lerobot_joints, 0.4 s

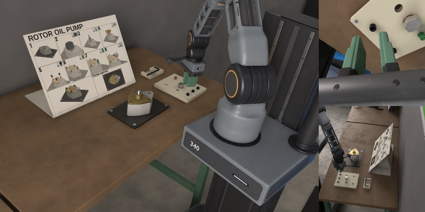R joints 118 34 116 1 30 -100, -126 -358 81, 1 0 -100, -32 -95 0, 24. Torso joints 591. Base. Camera 832 405 737, -61 -58 -55, -74 66 11
{"j1.pos": 117.7, "j2.pos": 34.3, "j3.pos": 116.1, "j4.pos": 1.0, "j5.pos": 29.6, "j6.pos": -99.9, "grip.pos": 25, "t1.pos": 591.5, "forward.pos": 0.0, "left.pos": 0.0, "turn_left.pos": 0.0}

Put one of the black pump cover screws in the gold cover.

{"j1.pos": 118.9, "j2.pos": 36.3, "j3.pos": 115.1, "j4.pos": 0.2, "j5.pos": 28.2, "j6.pos": -112.2, "grip.pos": 25, "t1.pos": 591.5, "forward.pos": 0.0, "left.pos": 0.0, "turn_left.pos": 0.0}
